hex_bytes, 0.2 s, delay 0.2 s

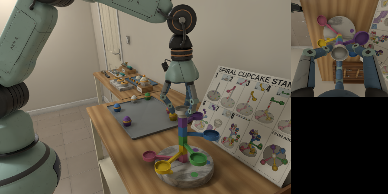R 92 251 581, 0 100 1, 100 0 -6, 41, tips 0 -28 146, 25 14 146, -25 14 146. Base. Camera 1344, -3 33 94, 100 8 0

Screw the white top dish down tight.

8008008007F87E7CFDD08800800800800800800800800800800800800
